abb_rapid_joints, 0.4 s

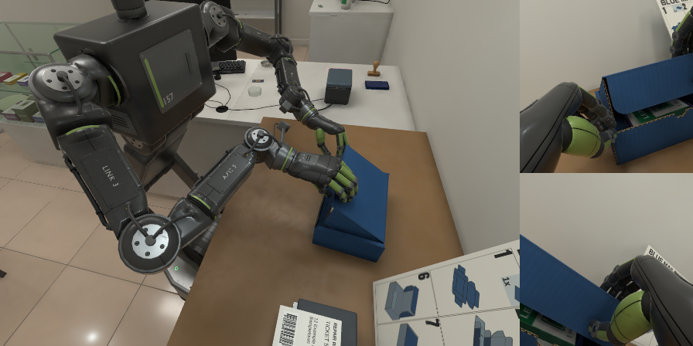R joints 58 25 -83 112 -10 -80 82, 530 -6 136, 57 6 -82, 82 10 57, 40, tips 16 16 125, 21 71 126, 4 71 126, -12 70 122, -27 67 110. L joints 31 59 -63 124 -7 -44 102, 474 149 85, 40 -46 -79, -92 -13 -38, 0, tips 16 -43 123, 21 -56 125, 4 -56 124, -13 -58 122, -28 -59 109. Torso joints 423. Base. Camera 570 -425 609, -36 59 -72, 88 47 -6
T_ROB_R: MoveAbsJ [57.7,24.9,-82.9,112.4,-10.2,-79.8,81.6], vmax, fine, tool0;
T_ROB_R: g_MoveTo 39.7;
T_ROB_R: Set_thumb [15.8,15.9,124.6];
T_ROB_R: Set_index [21.1,70.6,125.6];
T_ROB_R: Set_middle [3.7,70.6,125.5];
T_ROB_R: Set_ring [-12.1,69.6,121.7];
T_ROB_R: Set_little [-27.1,67.3,109.5];
T_ROB_L: MoveAbsJ [31.4,58.5,-62.6,123.7,-7.2,-43.6,102.3], vmax, fine, tool0;
T_ROB_L: g_MoveTo 0.0;
T_ROB_L: Set_thumb [16.4,-42.6,122.7];
T_ROB_L: Set_index [21.1,-56.0,124.9];
T_ROB_L: Set_middle [4.0,-56.2,123.9];
T_ROB_L: Set_ring [-12.9,-57.6,121.7];
T_ROB_L: Set_little [-27.5,-59.2,109.4];
Set_torso [423.2];
Set_base [0.0,0.0,0.0];

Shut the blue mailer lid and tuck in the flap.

T_ROB_R: MoveAbsJ [56.7,25.2,-83.6,112.1,-12.9,-79.1,82.7], vmax, fine, tool0;
T_ROB_R: g_MoveTo 37.9;
T_ROB_R: Set_thumb [14.9,17.7,124.5];
T_ROB_R: Set_index [21.1,70.1,125.7];
T_ROB_R: Set_middle [3.7,69.6,125.0];
T_ROB_R: Set_ring [-12.1,69.5,121.7];
T_ROB_R: Set_little [-27.1,67.1,109.5];
T_ROB_L: MoveAbsJ [31.2,58.1,-63.1,122.9,-7.0,-43.5,102.2], vmax, fine, tool0;
T_ROB_L: g_MoveTo 1.3;
T_ROB_L: Set_thumb [15.5,-39.4,123.7];
T_ROB_L: Set_index [21.1,-55.8,124.8];
T_ROB_L: Set_middle [3.7,-56.2,124.9];
T_ROB_L: Set_ring [-12.9,-56.9,121.7];
T_ROB_L: Set_little [-27.3,-59.9,108.6];
Set_base [-0.1,-0.1,0.0];
